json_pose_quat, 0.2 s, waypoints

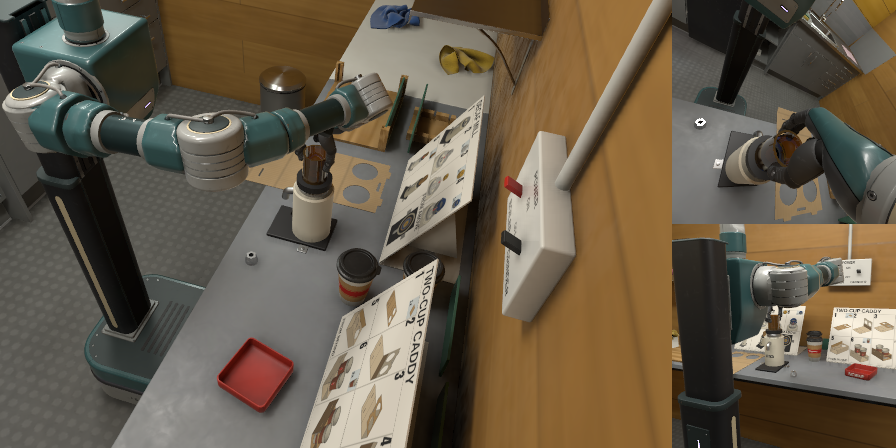R 487 76 232, 0 0 -100, -92 39 0, 50, tips 17 14 124, 24 78 125, 6 79 125, -9 40 59, -21 40 54. Base. Camera 690 -745 912, -12 68 -72, 96 25 8
{"arm": {"position": [0.487, 0.076, 0.232], "rotation": [0.001, 0.550, -0.835, 0.001], "gripper": 0.050, "thumb": [0.017, 0.014, 0.124], "index": [0.024, 0.078, 0.125], "middle": [0.006, 0.079, 0.125], "ring": [-0.009, 0.040, 0.059], "little": [-0.021, 0.040, 0.054]}, "base": [0.000, 0.000, 0.000]}

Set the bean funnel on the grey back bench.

{"arm": {"position": [0.486, 0.078, 0.233], "rotation": [0.004, 0.733, -0.680, 0.003], "gripper": 0.035, "thumb": [0.016, 0.044, 0.117], "index": [0.023, 0.063, 0.122], "middle": [0.006, 0.064, 0.121], "ring": [-0.009, 0.041, 0.058], "little": [-0.021, 0.040, 0.053]}}
